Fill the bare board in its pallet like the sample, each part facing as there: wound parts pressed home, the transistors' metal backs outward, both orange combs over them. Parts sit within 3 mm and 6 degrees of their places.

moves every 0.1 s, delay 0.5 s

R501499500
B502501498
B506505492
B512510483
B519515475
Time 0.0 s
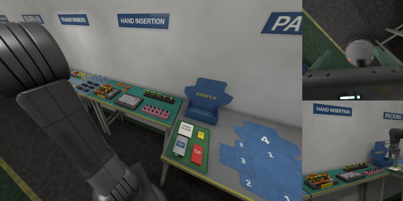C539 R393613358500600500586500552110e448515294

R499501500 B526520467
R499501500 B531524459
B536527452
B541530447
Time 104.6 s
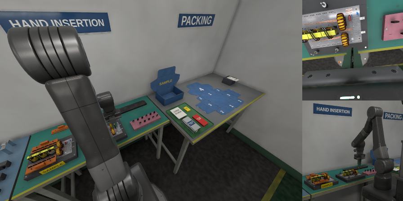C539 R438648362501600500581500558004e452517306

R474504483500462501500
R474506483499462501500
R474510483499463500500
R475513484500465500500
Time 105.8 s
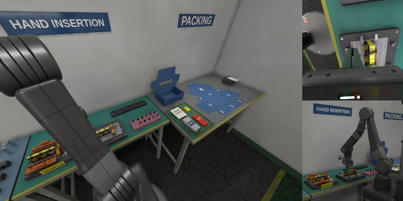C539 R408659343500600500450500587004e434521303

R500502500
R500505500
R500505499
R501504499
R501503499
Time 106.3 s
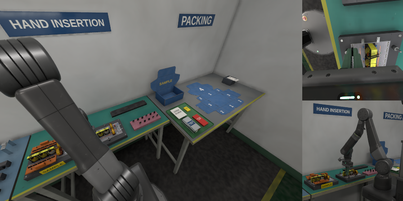C539 R408661343500600500449500586004e433522304

R501503500
R501503500
R500503500
hold
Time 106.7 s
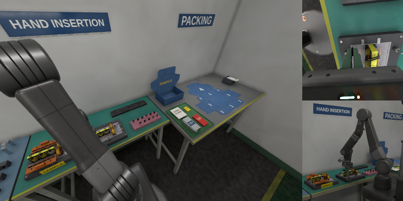C539 R407663343500600500449500586004e431523306

R501500499
hold
hold
R501500500500500500510
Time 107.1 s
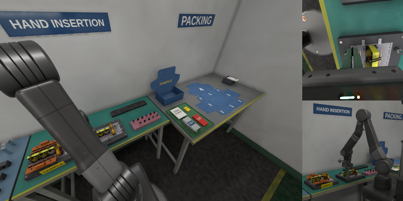C539 R407664343500600500449500586004e430524306

R501500500500500500506
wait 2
R500498499
R500493499
R501486500
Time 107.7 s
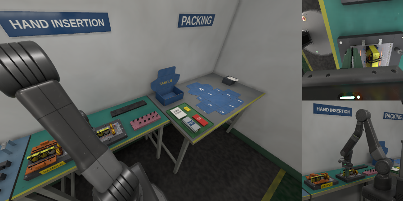C539 R408664343500600500449500586004e430524307

R504477503
R509472506
R521473517
R533479527500500500504
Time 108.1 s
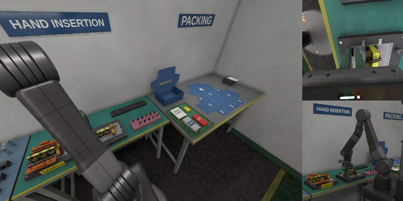C539 R407664343500600500449500586009e431523306

R540487533
R542494535
R542498536
R542501535
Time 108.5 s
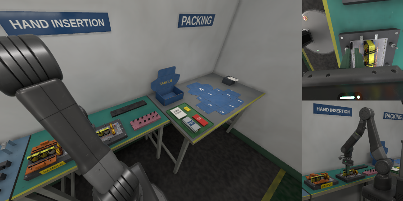C539 R410654346500600500449500586009e441519302

R542503535
R543505535
R542507535
R542509535
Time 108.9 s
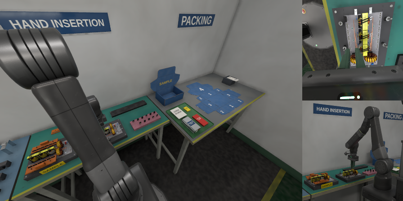C539 R427649360500600500450500586013e448518307

R540511534
R537514531
R529517524
R520519516
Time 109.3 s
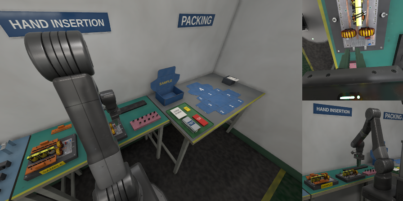C539 R445650375500600500450500586013e454521318

R510516508
R504511502
R501505499
hold
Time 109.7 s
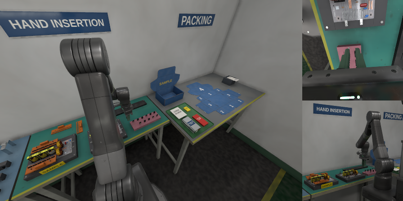C539 R462656389500600499450500586013e459527331

hold
hold
hold
R500504499
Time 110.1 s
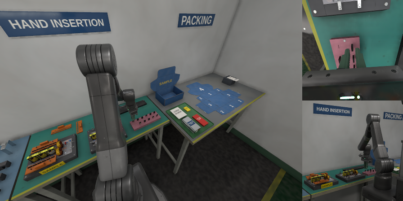C539 R466662392500600500449500586013e459530336

R500508499
R500509499
R500508499
R500506499
R500503499
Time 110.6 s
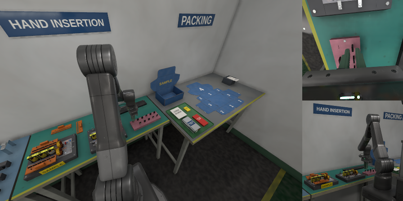C539 R466662392500600500449500586013e459530336

R500501499
hold
hold
R500499498500500500487
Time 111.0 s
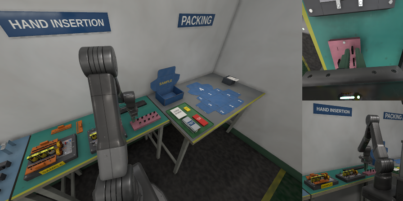C539 R466666392500600500449500586013e459532339

hold
hold
hold
hold
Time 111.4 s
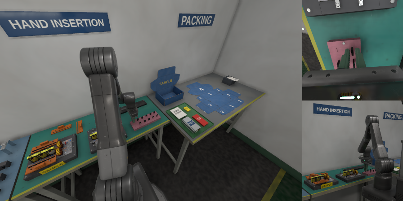C539 R466667392500600500449500586013e459533339

hold
R500499499
R500493499
R499486499
R496478496
R491472491
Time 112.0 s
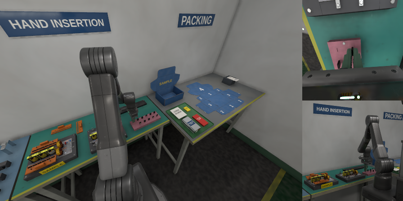C539 R466667392500600500449500586004e459532339

R481470482
R471473473
R464479468
R461485466
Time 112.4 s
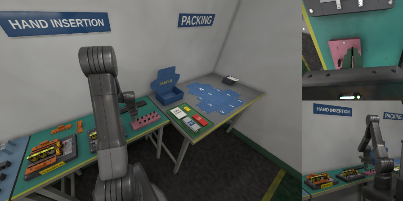C539 R466663392500600500450500586004e459530335

R461490465
R461493465
R460496465
R460499465
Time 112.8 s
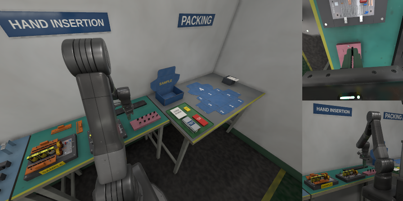C539 R456652383500600500450500586004e456522321

R460502465
R460505465
R462510467
R466516470
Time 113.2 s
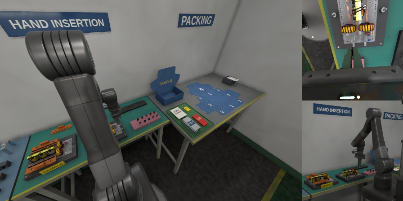C539 R439647369501600500449500586004e451518309

R476522479
R486524487
R494520494
R498513498
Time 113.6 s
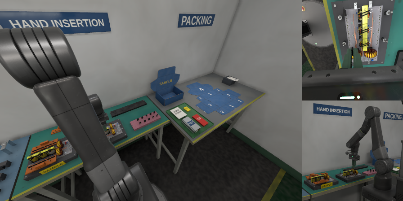C539 R421649354501600500449500586004e445518302

R500506500
R501502500
hold
hold
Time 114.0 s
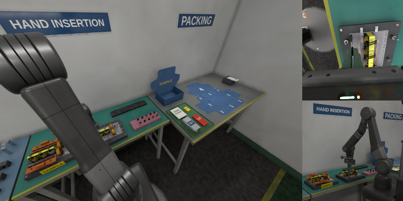C539 R412658346501600500449500586004e436521305

R501502500
R501505500
R501505499
R500504499
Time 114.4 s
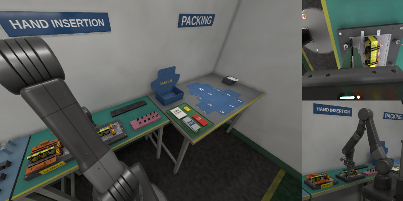C539 R412661346500600500449500586004e435522306

R500503500
R500503500
R501503500
R501504499
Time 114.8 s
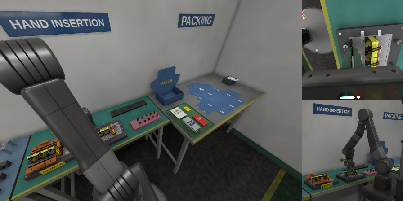C539 R412662346500600500449500586004e434523307

hold
hold
R500500500500500500510
R500500500500500500506
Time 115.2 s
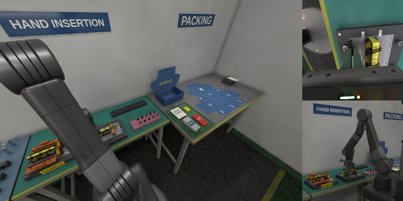C539 R412664346500600500449500586004e432523308

hold
hold
R501498498
R501493499
R502486501
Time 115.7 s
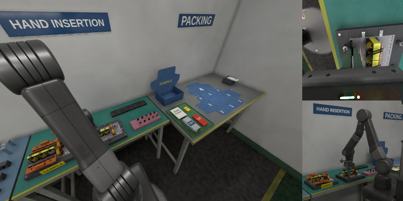C539 R412664346500600500449500586004e432524308

R506478505
R513473510
R525474519
R536479529500500500504
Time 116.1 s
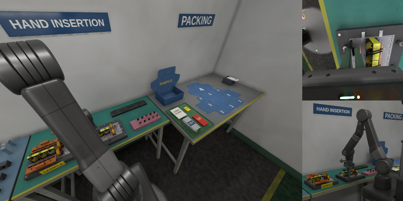C539 R412663346500600500449500586009e433523308

R542486534
R544493535
R544498536
R544501536
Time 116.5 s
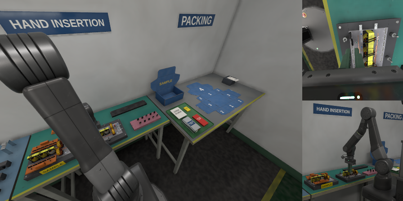C539 R418653351500600500449500586009e443519304

R544503537
R544505536
R544506536
R543508536
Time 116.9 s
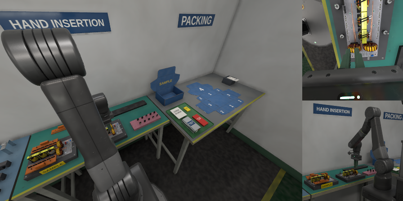C539 R436649366500600499449500586013e451518310

R542511534
R539514531
R531517525
R521519518
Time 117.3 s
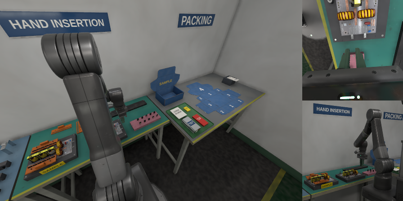C539 R455651381500600499449500586013e457522321

R511516509
R504512502
hold
R499501498
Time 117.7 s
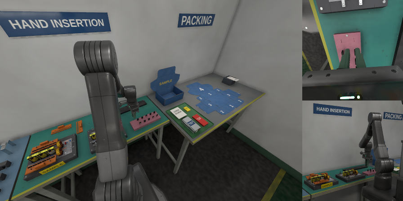C539 R472657394500600499449500586013e463528334

hold
hold
hold
hold
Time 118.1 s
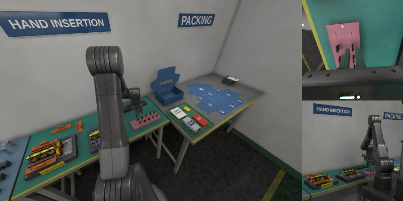C539 R475662397500600500449500586013e464532339

hold
R499499499
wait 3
R500504499
R500508499
R500509499
R500508499
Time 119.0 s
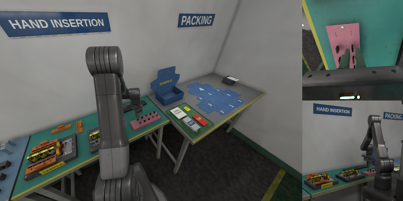C539 R474662397500600500449500586013e464532339

R500506498
R500503499
R500501499
hold
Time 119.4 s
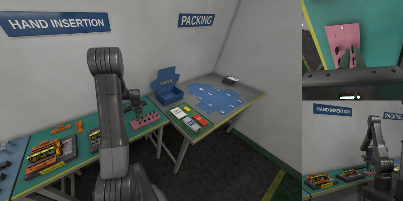C539 R474665397500600500449500586013e464533341

hold
R500499499500500500487
hold
hold
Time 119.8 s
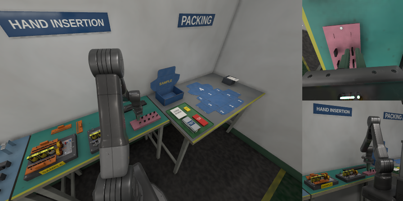C539 R474667397500600500449500586013e463534342

hold
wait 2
R499498499
R499493499
R499486498
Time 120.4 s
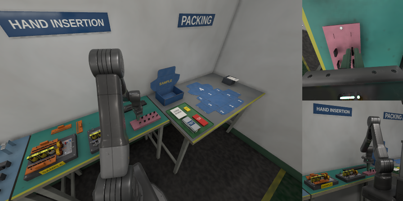C539 R474667397500600500449500586004e463534343

R494478497
R487472493
R474470488
R462473483
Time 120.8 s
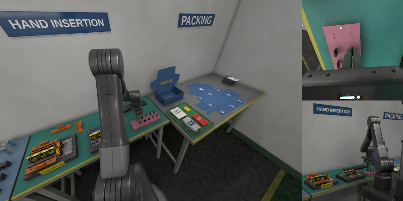C539 R474666397500600499449501586004e463534342

R454480480
R451486480
R450490479
R450493479
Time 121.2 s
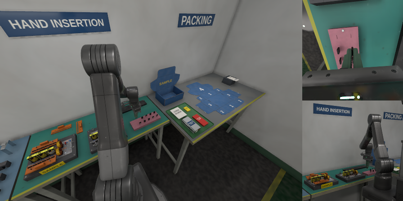C539 R468655395500600500449500586004e461528333

R450495479
R450497479
R450498479
R450500479
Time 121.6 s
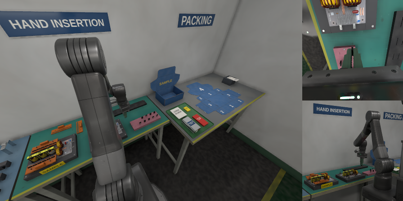C539 R448649387501600500449500586004e453523323

R450502479
R450505479
R453510480
R457516483
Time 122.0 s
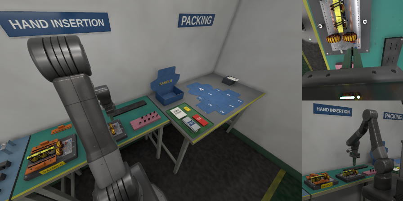C539 R426647378501600500449500586004e445522316

R469521488
R482523492
R492518496
R498512498
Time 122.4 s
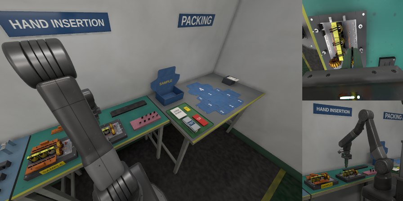C539 R404650369501600500449501586004e435524314

R501506499
hold
hold
hold
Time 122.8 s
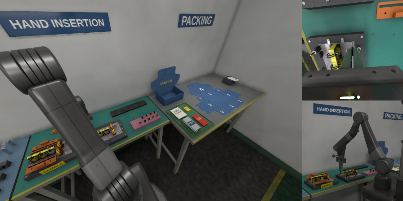C539 R394659366500600500449501586004e426529316

hold
hold
R502499500
hold
R501499500
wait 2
R501502499
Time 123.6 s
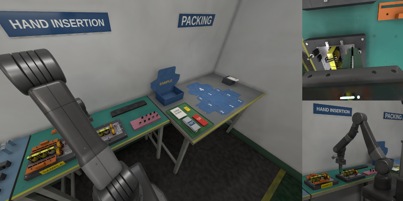C539 R394661366500600500449500586004e425530317

R501505499
R501505500
R501503500
R501502499
R501503499
